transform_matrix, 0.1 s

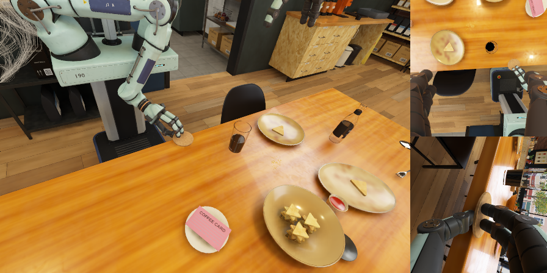R 451 122 760, 77 48 -42, 36 22 91, 4, tips 0 -14 177, 15 13 178, -15 12 179. L 611 404 1268, 0 0 -100, 0 -100 0, 152, tips 0 92 177, 15 -91 178, -15 -91 178. Camera 1024 -175 1383, -56 45 -69, 52 84 13
right matrix: -0.524 0.362 0.771 0.451 0.852 0.219 0.476 0.122 0.004 0.906 -0.423 0.760; gripper: 0.004; thumb: 0.000 -0.014 0.177; index: 0.015 0.013 0.178; middle: -0.015 0.012 0.179
left matrix: 1.000 -0.001 0.000 0.611 -0.001 -1.000 0.000 0.404 0.000 0.000 -1.000 1.268; gripper: 0.152; thumb: 0.000 0.092 0.177; index: 0.015 -0.091 0.178; middle: -0.015 -0.091 0.178

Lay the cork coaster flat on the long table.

right matrix: -0.524 0.364 0.770 0.451 0.852 0.220 0.476 0.122 0.004 0.905 -0.425 0.776; gripper: 0.001; thumb: 0.000 -0.005 0.173; index: 0.015 0.006 0.175; middle: -0.015 0.003 0.175
